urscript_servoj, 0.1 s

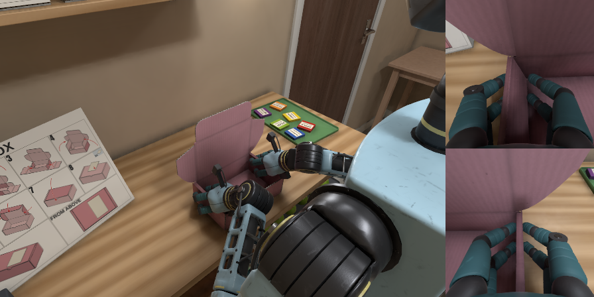R joints 3 29 -43 128 -18 -77 144, 464 -128 48, 79 -3 -62, -4 -100 0, 5, tips 19 -11 131, 19 10 131, -19 11 131, -19 -10 131. L joints 8 22 -50 120 -23 -78 140, 471 82 34, 79 4 -61, -3 -99 -10, 26, tips 19 20 131, 19 -22 132, -19 -20 131, -19 20 131. Torso joints 753. Base. Camera 7 426 659, 59 -52 -61, -66 -75 1
servoj([0.0563, 0.5100, -0.7452, 2.2347, -0.3076, -1.3431, 2.5134]) # right
rq_move(244) # right
set_thumb([0.019, -0.011, 0.131]) # right
set_index([0.019, 0.010, 0.131]) # right
set_middle([-0.019, 0.011, 0.131]) # right
set_ring([-0.019, -0.010, 0.131]) # right
servoj([0.1447, 0.3898, -0.8760, 2.0994, -0.3984, -1.3678, 2.4520]) # left
rq_move(195) # left
set_thumb([0.019, 0.020, 0.131]) # left
set_index([0.019, -0.022, 0.132]) # left
set_middle([-0.019, -0.020, 0.131]) # left
set_ring([-0.019, 0.020, 0.131]) # left
set_torso([0.753])
set_base([0.000, 0.000, 0.0000])

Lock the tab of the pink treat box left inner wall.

servoj([0.0572, 0.5092, -0.7460, 2.2332, -0.3072, -1.3425, 2.5130]) # right
rq_move(255) # right
set_thumb([0.019, -0.005, 0.128]) # right
set_index([0.019, -0.002, 0.125]) # right
set_middle([-0.019, -0.002, 0.126]) # right
set_ring([-0.019, 0.002, 0.125]) # right
servoj([0.1338, 0.4087, -0.8519, 2.1237, -0.3615, -1.3380, 2.4616]) # left
rq_move(229) # left
set_thumb([0.019, 0.021, 0.131]) # left
set_index([0.019, -0.014, 0.130]) # left
set_middle([-0.019, -0.019, 0.131]) # left
set_ring([-0.019, 0.019, 0.130]) # left
set_base([0.000, 0.000, -0.0002])
